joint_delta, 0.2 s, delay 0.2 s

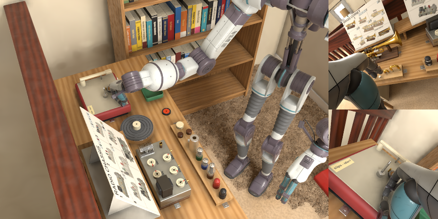R joints 28 17 6 87 -26 -109 82, 619 -531 60, 0 -1 -100, -22 -98 1, 2, tips 24 42 133, 27 72 135, 9 55 79. L joints 61 78 -71 125 43 -58 58, 556 356 212, 0 0 -100, -100 0 0, 119, tips 21 14 152, 30 -130 154, 6 -130 154. Torso joints 569. Base. Camera 1369 478 1404, -48 -45 -75, -68 73 0

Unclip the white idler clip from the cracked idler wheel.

R500500500499500500500502t500498500i499502501m500500500 Lm500500500 B500500500
